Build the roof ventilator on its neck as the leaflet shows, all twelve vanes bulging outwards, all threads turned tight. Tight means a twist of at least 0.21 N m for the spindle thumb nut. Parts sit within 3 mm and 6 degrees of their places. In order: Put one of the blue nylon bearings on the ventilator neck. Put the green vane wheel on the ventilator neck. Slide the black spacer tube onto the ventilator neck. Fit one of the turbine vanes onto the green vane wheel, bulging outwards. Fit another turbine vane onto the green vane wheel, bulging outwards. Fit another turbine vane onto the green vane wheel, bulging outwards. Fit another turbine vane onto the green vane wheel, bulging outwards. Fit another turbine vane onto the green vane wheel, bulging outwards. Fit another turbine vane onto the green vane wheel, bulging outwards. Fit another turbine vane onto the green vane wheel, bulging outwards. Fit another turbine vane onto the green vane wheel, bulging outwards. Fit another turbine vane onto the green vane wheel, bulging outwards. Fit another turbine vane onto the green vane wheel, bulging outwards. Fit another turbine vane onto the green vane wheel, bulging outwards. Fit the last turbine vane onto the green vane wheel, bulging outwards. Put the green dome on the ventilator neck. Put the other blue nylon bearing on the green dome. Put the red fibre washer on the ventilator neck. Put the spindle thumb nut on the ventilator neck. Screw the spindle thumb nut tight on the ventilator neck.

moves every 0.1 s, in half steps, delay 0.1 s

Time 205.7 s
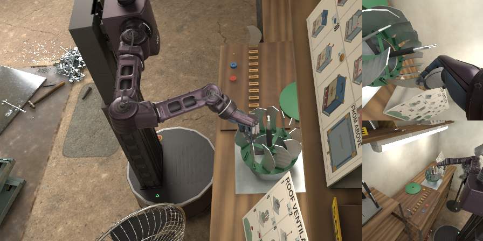C551 R509785445508585448599489497000t513534605i515544606m506537555r491535549l482534544e419741450

hold
R501502502
R499504503
R499506503
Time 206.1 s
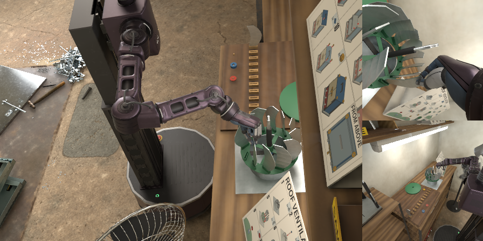C551 R511786445507585448599489497000t513534605i515544606m506537555r491535549l482534544e420741450

R501508502
R499510503
R499512503499500498500
R495512504497500497500
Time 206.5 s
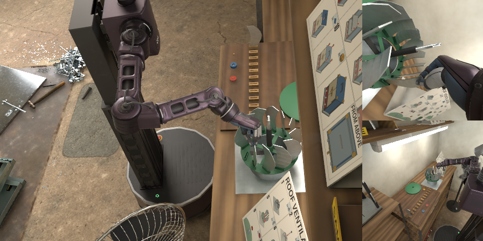C551 R511788445508585448599489497000t513534605i515544606m506537555r491535549l482534544e420741450

R496514506497500497500
R496514506497500497500
R497514503499500496500
R496510501
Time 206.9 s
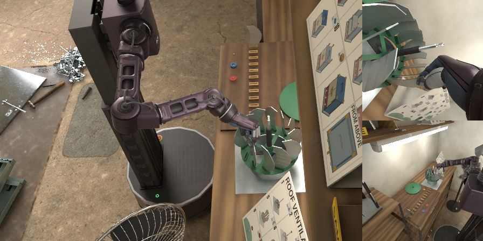C551 R510789445510584446599487497000t512534604i515544606m506537555r491535549l482534544e420741450

Rt505509498
R501508502
hold
hold
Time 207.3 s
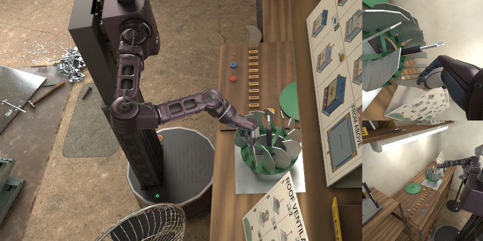C551 R509790445511583446599485497000t512535605i515544606m506537555r491535549l482534544e419741450

hold
hold
hold
R501498502
